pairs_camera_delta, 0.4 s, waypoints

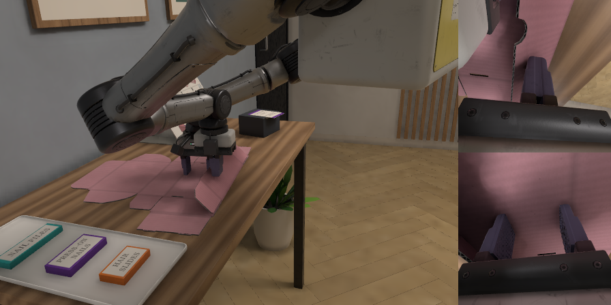R -86 49 1096, 5 94 34, -97 -3 25, 59. L -31 44 987, 6 94 34, 97 3 -25, 0. Base. Camera 1207, -5 -94 -34

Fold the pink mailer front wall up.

R: position x=+3 y=+8 z=+1 rotation rx=+0.0 ry=-0.1 rz=-0.2 grip=+1 | L: position x=+43 y=+0 z=-20 rotation rx=-0.5 ry=+0.0 rz=+0.1 grip=+40 | base forward=+0 left=+0 turn_left=+0.0
